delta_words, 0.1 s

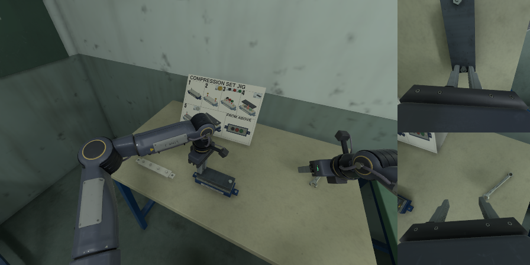R 397 490 369, -2 83 56, 100 0 4, 68. L 12 575 439, 0 100 0, -60 0 -80, 20. Base. Camera 645, 0 65 76, 100 0 0

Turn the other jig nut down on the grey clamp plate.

R right 0 L right 1 ccw 30
